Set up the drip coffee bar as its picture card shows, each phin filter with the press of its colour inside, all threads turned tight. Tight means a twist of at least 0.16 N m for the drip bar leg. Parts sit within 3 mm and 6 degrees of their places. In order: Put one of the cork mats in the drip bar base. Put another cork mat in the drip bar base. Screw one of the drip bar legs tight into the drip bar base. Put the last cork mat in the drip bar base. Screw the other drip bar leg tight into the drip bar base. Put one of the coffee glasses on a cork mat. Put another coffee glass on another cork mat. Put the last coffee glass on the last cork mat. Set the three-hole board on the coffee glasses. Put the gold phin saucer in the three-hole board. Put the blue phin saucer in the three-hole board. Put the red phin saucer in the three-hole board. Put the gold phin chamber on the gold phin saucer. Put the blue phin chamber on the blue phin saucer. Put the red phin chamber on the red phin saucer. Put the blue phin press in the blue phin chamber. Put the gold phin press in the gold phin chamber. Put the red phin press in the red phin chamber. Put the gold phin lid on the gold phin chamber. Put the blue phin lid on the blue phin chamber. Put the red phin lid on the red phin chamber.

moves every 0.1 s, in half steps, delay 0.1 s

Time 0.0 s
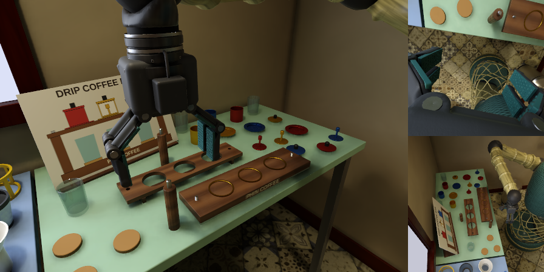C527 R486548322499600500590500543112e582488393

hold
Re504484493
Re512460479
Re517444470
Re517440466
Re516442463
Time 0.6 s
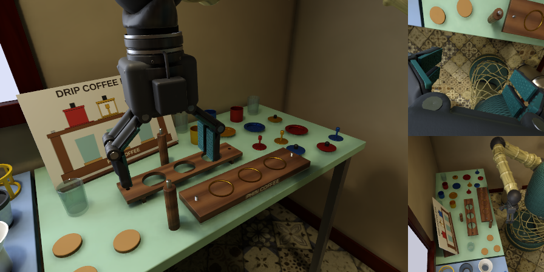C527 R486548322499600500590500544112e584481389

R501500498e515446461
R501500498e515446461
Re513448460
Re512450457
Re509462464
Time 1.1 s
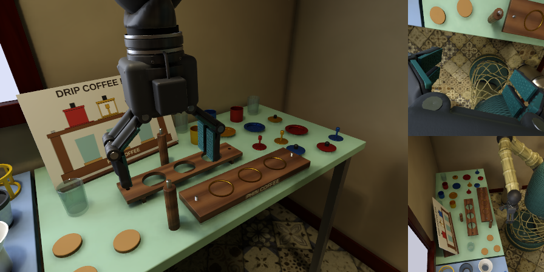C527 R486548322499600500590500544112e588466379

hold
hold
hold
B500500505
B500500519
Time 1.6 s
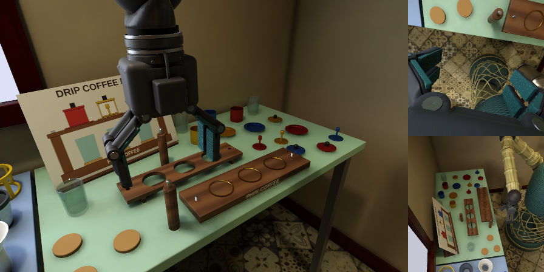C527 R486548322499600500590501544112e590461374

R498500499 B500500536
B500500547
R497500496 B500500547
B500500537
R502500501 B500500519
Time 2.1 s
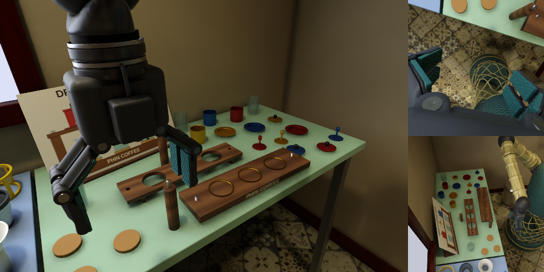C527 R478548304499600500583501556112e575461371

hold
R503498504
hold
hold
hold
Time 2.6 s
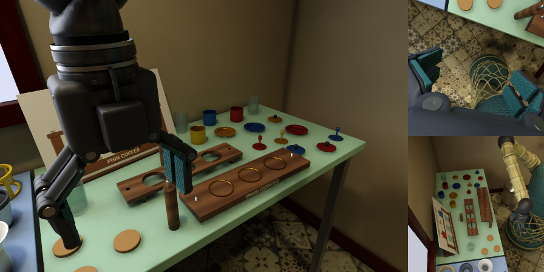C527 R477548302499600500582501557112e571461371

hold
R484510505500498500500
R466524515500494500490
R445540526500490500500
R433548536500486500481
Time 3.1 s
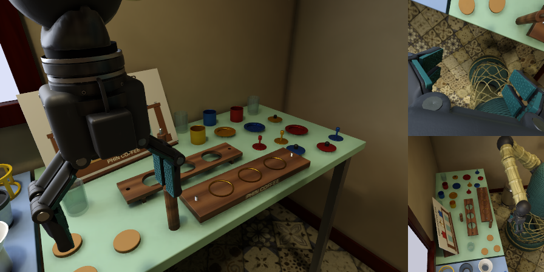C527 R472551304499600500580501560104e569463371

R433554541500482500500e453554510
R437560547500478500488e460554514
R447562554499476502500
R456564563501476503494
R474564572501476503500
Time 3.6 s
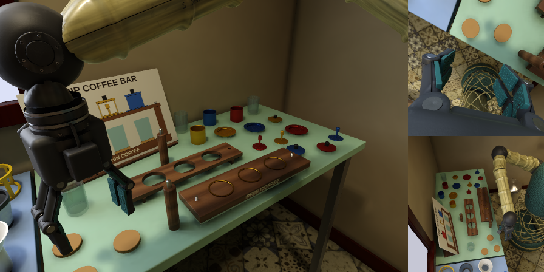C527 R456567317500600499567500574077e557479375

R491564573500478500500
R502562577500480500500e511540546
R508562573502482501500e517534542
R510560561502486501500e515532537
R509556540500490500500
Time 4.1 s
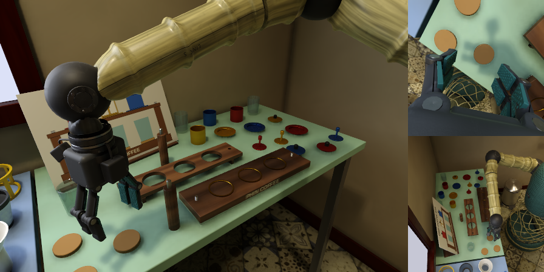C527 R455584337500600500552500585075e557492387

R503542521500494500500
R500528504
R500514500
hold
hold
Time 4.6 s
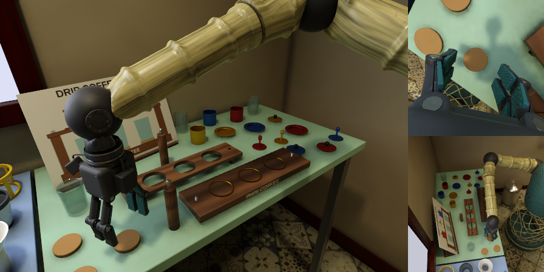C527 R455593341500600499549500587075e558498391

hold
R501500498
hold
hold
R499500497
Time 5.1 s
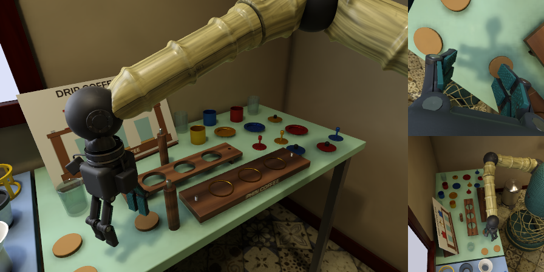C527 R455593341500600500549500587075e558498391

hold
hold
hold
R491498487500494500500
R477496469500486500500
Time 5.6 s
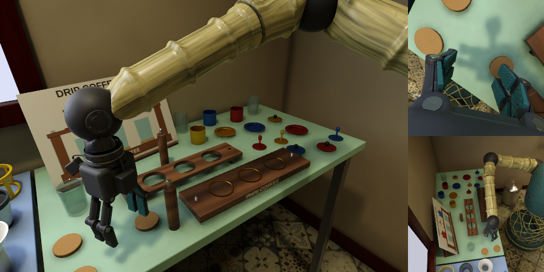C527 R455593340500600500549500587075e557498391

R463494448500474500500
R453492437500462500500e451516458
R450494433500456500500e450518453
R452498434499458502500
R461510447499468502500
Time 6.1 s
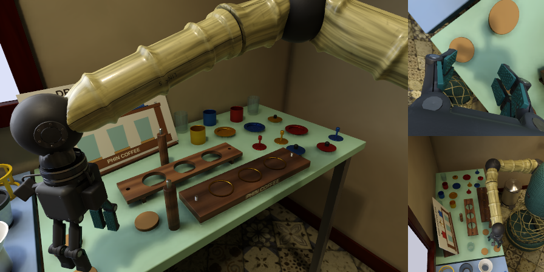C527 R444591325501600500520500598075e547502382

R475520465501478503500
R486524482
R496522494
R501512498500500500500
hold
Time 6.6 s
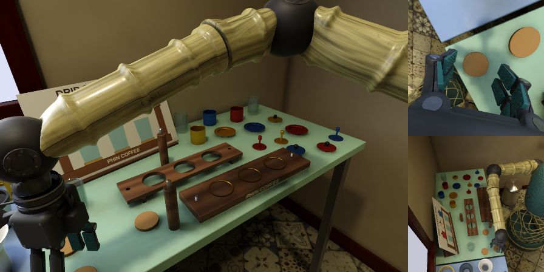C527 R439596319500600500506500600075e540508376

hold
hold
hold
hold
R499500502
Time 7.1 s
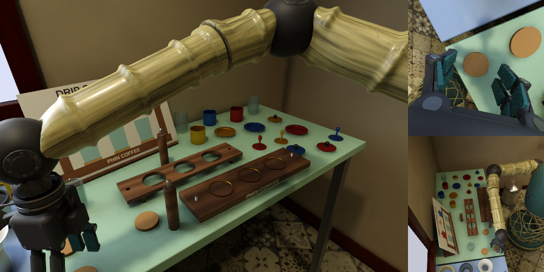C527 R439596319500600500506500600075e540508376

hold
hold
hold
R502520501500500500494
R504538500
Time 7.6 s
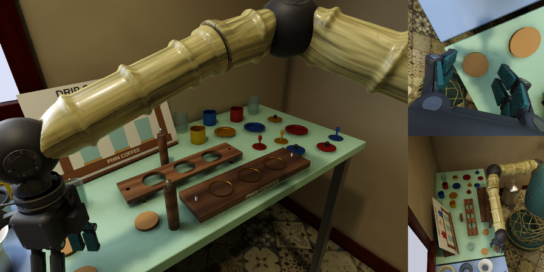C527 R439597319500600500506500600075e540508376

R504540500
R500528500
R500514500
hold
hold
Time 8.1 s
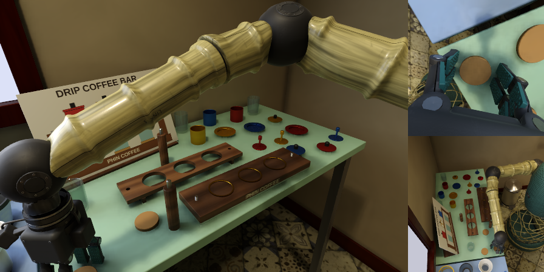C527 R440604319500600500506500600069e539512377

R501498498500500500480
hold
hold
hold
hold
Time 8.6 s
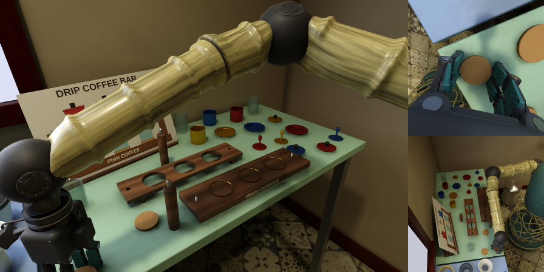C527 R440604319500600500506500600054e539512377

hold
R504476502
R509452504e516466503
R532432511500504500500
R558426518500506500500
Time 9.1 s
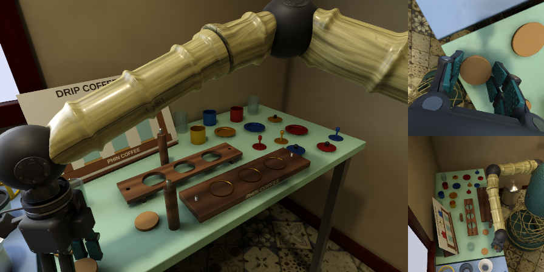C527 R441597320500600500507500600054e540508377

R575426524498506499500
R582428527498506499500
R582432527499508497500e574444541
R584434528501508498500e576442535
R584438533501510498500e580450537
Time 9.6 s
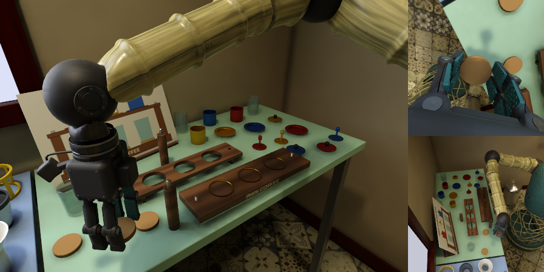C527 R462578326499600500513500599054e558493388

R585442540499510497500e583458539
R584450551499510497500e589466542
R583458559499510497500e592474543
R579472570499510497500e591484545
R574484581499510497500
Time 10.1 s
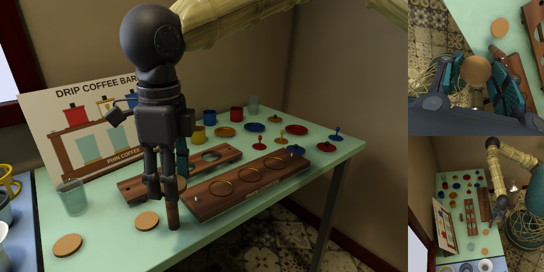C527 R484565338499600500522501598054e582482399

R567498586501510498500
R560510592501510498500
R552526593501510498500
R551542587501508498500
R542562577501506498500
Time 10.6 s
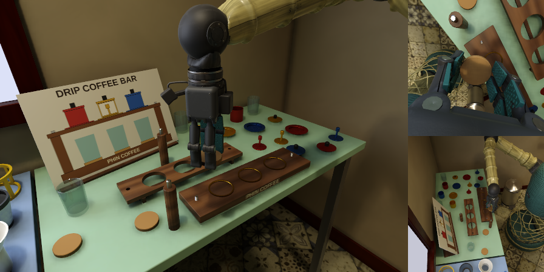C527 R501567362500600499531501595054e605484412

R533576559501506498500
R519582538500506500500e514532520
R511578519502504501500
R506558505502502501500
R502538501
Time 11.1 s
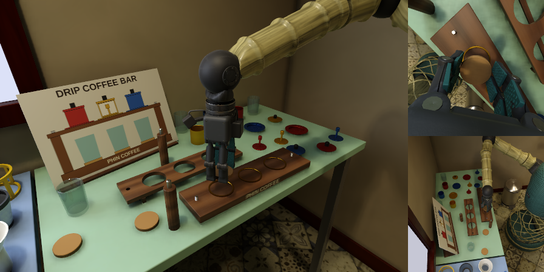C527 R508587374500600500535500594054e613493419

R499518502
R498504499
hold
hold
R500516500
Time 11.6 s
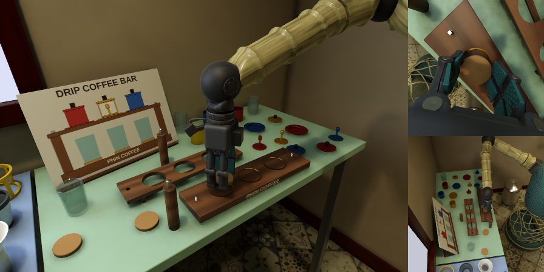C527 R508591374500600500535500594054e612495420

R498530499
R498532499
R498522499500500500511
R500512500
hold
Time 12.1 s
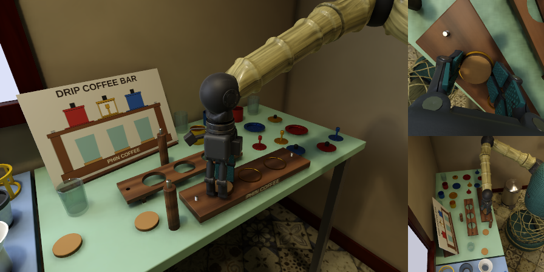C527 R507597374500600500535500594065e610498420

hold
hold
hold
R497476501
R490450502500498500500
